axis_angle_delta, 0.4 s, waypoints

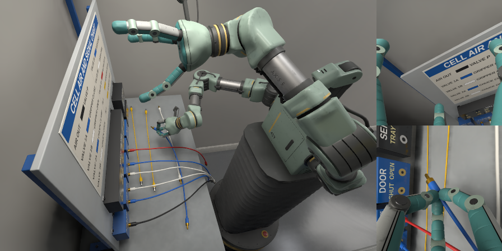R 591 -269 951, 61 -41 -68, -56 39 -73, 2, tips 0 -9 145, 9 3 147, -9 2 147. L 655 40 1536, 98 0 -17, 0 -100 0, 142, tips 0 82 147, 71 -41 147, -71 -41 147. Base. Camera 639 403 1732, -19 -65 -74, -98 20 8

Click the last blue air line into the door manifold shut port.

right position: 3.9 0.2 -0.4; rotation: -0.05 -0.03 1.00 20.2; gripper: 0.0; thumb: 0.0 0.2 -0.1; index: -0.8 -0.2 -0.4; middle: 0.9 -0.2 -0.4
left position: 0.0 0.0 0.0; rotation: -0.97 -0.11 0.22 0.1
base: 0.0 0.0 0.0
